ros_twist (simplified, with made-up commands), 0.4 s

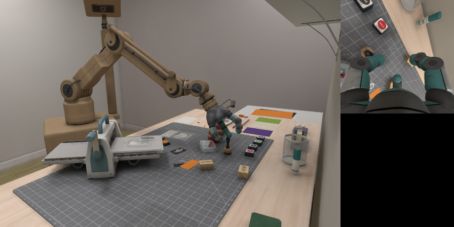R 680 459 109, 54 27 -79, 74 -60 30, 57, tips 0 -39 120, 34 20 119, -34 20 119. Camera 1264 -134 396, -84 48 -24, 50 87 -2

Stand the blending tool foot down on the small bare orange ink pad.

twist: {linear: {x: -0.059, y: 0.064, z: 0.007}, angular: {x: 0.00, y: 0.00, z: -0.16}}
gripper: {position: 0.051}
thumb: {thumb_x: 0.000, thumb_y: 0.001, thumb_z: -0.002}
index: {index_x: -0.002, index_y: -0.001, index_z: 0.000}
middle: {middle_x: 0.002, middle_y: -0.001, middle_z: 0.000}
